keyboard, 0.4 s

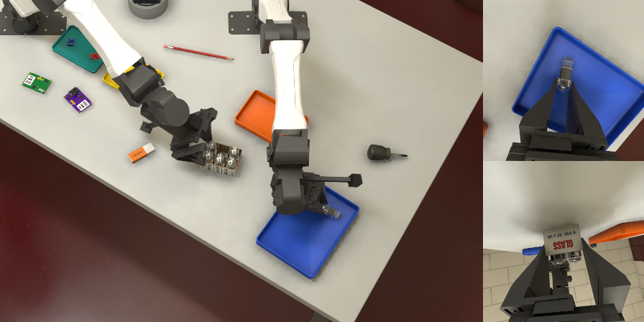R -25 1635 805, 74 64 -21, 27 0 96, 55. L 239 1635 674, 30 95 -8, -25 0 -97, 22. Camera 1667, 3 90 43, 100 -4 0

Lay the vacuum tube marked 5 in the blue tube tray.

R> x1 L> a4 f10 w1 k1 l1 x1
